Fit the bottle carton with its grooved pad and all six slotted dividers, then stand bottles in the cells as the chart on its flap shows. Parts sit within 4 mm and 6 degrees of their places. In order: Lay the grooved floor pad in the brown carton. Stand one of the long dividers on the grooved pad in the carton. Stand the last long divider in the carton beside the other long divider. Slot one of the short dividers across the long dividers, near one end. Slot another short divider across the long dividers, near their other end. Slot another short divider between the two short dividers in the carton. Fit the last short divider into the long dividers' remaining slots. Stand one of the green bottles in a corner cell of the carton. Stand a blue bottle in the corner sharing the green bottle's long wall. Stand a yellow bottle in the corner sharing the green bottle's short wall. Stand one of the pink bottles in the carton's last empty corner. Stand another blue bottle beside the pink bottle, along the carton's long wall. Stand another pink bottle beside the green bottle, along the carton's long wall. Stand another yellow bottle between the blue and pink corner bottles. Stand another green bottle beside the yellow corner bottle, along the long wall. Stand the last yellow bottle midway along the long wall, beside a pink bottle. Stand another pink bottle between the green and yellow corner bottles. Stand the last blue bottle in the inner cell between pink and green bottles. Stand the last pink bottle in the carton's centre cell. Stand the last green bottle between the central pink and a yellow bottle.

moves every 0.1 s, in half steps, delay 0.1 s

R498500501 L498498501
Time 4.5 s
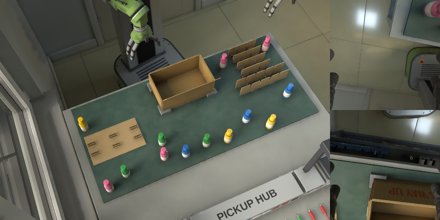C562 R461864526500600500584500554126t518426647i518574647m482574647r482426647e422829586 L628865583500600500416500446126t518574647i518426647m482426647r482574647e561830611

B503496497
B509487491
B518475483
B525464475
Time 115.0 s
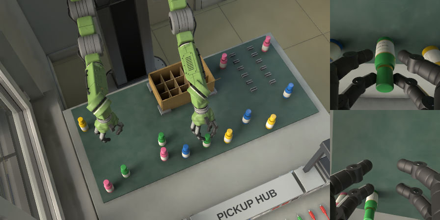C562 R427872421500600500579500561031t519477646i518523647m482523646r482476647e411819497 L529889425513594469592500538030t518523646i518477646m482483647r482518648e506809518

L501450504497514499500
L500434506497524499500
L500428506498530501500
L500430504500534500500
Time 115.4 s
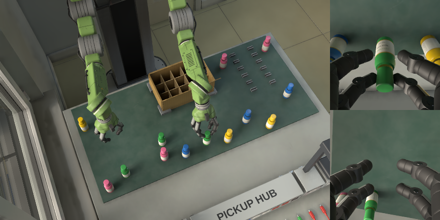C562 R427873421500600500579500561031t519477646i518523647m482523646r482476647e411819497 L529879425510594466596500529030t518523646i518477646m482483647r482518648e506812522

L492438507500536500500
L480444510498536501500
L468452517498536501500
L461456522500536500500
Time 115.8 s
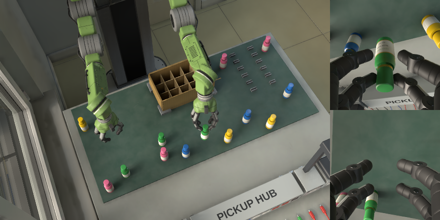C562 R427872421500600500579500561031t519477646i518523647m482523646r482476647e411819497 L527866426501593464600500503030t518523646i518477646m482483647r482518648e507811524

L452460526500538500500
L445464529498538501500
L439468531498536501500
L437472532500536500500
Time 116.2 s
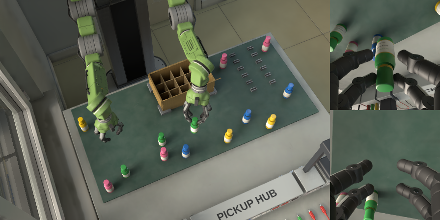C562 R427872421500600500579500561031t519477646i518523647m482523646r482476647e411819497 L516857431491593464597500475030t518523646i518477646m482483647r482518648e505813528

L434474533501538502500
L431474537501538502500
L431474538499538503500
L435474541499538503500
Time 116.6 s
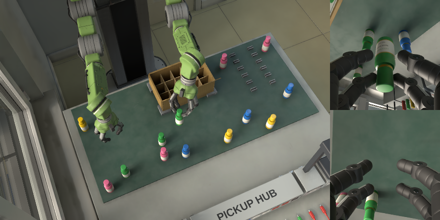C562 R427872421500600500579500561031t519477646i518523647m482523646r482476647e411819497 L501851437481593468586500449030t518523646i518477646m482483647r482518648e501814531

L437474547501536502500
L442472554500536500500
L453474566501538502500
Re501500497 L465478579501538502500e495498541
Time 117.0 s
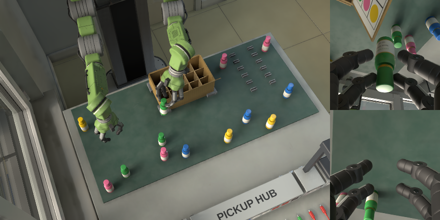C562 R427872421500600500579500561031t519477646i518523647m482523646r482476647e411819497 L487846447472592473568499427030t518523646i518477646m482483647r482518648e497815536

Re501502497 L479488577501536502500e498498542
L492496572501538502500
L498504565501538502500
L501508560501538502500
